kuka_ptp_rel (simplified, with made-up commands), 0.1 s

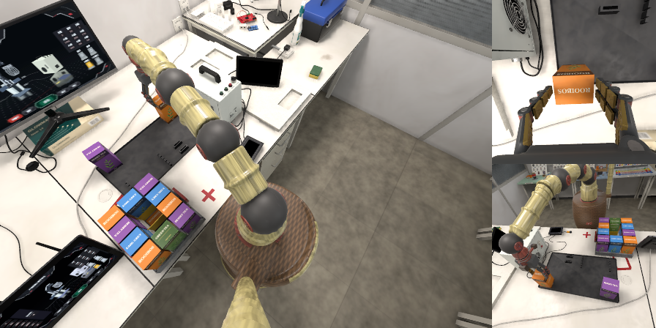R joints 21 64 12 31 0 73 -15, 821 -296 166, 0 0 -100, 10 99 0, 91. Torso joints 234. Base. Camera 15 134 955, 23 -38 -90, -85 -53 1

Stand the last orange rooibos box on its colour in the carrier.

GRIP(78.0)
